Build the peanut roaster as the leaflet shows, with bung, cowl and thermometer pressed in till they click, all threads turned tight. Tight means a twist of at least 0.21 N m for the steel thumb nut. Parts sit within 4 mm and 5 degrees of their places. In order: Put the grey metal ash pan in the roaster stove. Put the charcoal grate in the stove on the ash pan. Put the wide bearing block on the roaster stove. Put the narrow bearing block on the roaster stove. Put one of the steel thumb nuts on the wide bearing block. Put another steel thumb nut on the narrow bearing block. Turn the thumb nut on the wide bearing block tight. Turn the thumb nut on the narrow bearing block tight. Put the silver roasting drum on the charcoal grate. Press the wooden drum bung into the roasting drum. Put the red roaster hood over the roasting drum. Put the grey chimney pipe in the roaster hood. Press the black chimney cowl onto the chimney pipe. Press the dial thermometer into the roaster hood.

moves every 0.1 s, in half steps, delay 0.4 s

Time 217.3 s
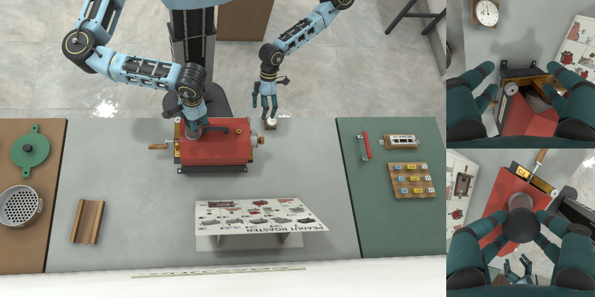C568 R495713355500600500446499584035t519475630i519526631m481526631r481476630e425669381 L562756389503586449528450418069t519542631i519458631m481458631r481542631e615686465

R500500503
hold
hold
R500498503
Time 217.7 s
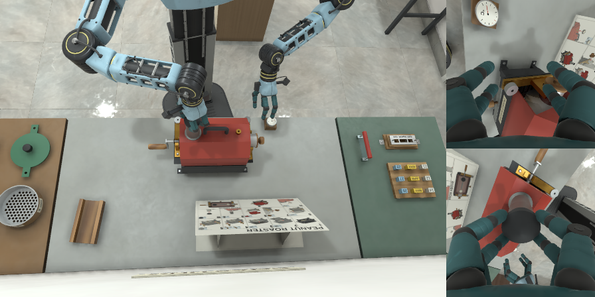C568 R495713355500600501446499584035t520476630i519526631m481526631r481476630e424669381 L562756389503586449528450418069t519542631i519458631m481458631r481542631e615686465

hold
hold
hold
Rt499523492i500464484m500465484r500534484 L508508504506500501500
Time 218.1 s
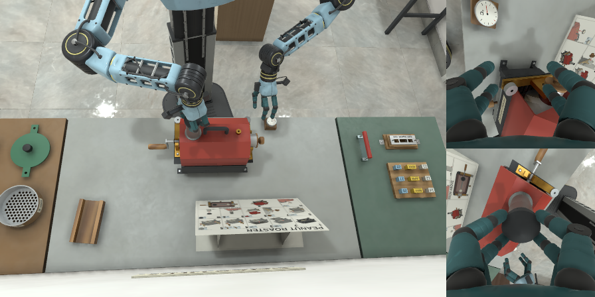C568 R495713355500600501446499584035t520476630i519526631m481526631r481476630e424669381 L562756388503586449528450418069t519542631i519458631m481458631r481542631e616686465

Rt499510497i500484495m500484495r500515495 L518518506513500500500
Rt500499500i500501500m500501500r500499500 L536536509528500500500
Rt500497500i500503500m500503500r500497500 L551552512543500501500
R498494501t500496500i500504500m500504500r500496500 L564568515555500504500
R498488501t500493500i500506500m500506500r500493500 L565576516561500504500
R498474501t499492501i500506500m500507500r500492500 L551572515555500504500
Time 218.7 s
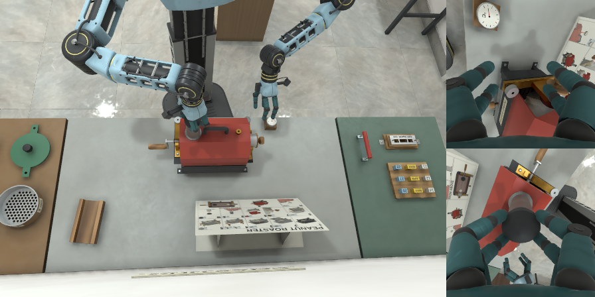C568 R495713355500600501446499584036t520475630i519527631m481526631r481475630e424669381 L564758389503588453528455415069t519542631i519458631m481458631r481542631e616686464

R497460503497500500500t499495501i500503500m500504500r500495500 L536560512541500503500
R490452500489500496500 L518542509524500501500
R479450499478500492500 L508526506513500500500
R458460493460500486500
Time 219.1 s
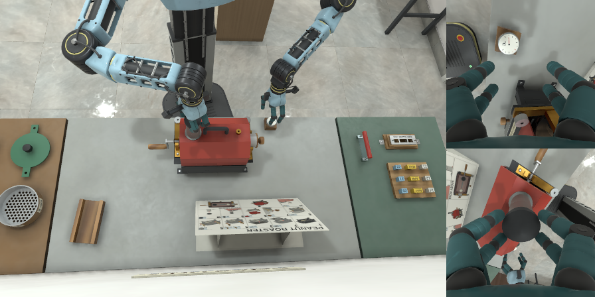C568 R495711355500600501446499584047t520469630i519532631m481531631r481470630e424668381 L575771392501599485528485405068t519542631i519458631m481458631r481542631e613686458

R440474490446500482500
R429490486439500480500
R427500487442500480500
R443504490456500484500
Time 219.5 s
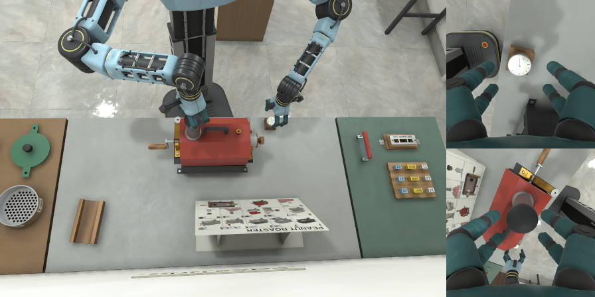C568 R493703354503600492446508584053t519466631i519534631m481534631r481466630e418666382 L578778393500600500528500404068t519542631i519458631m481458631r481542631e610688454

R462502495471498490500
R483500498485498494500
R494500499
hold
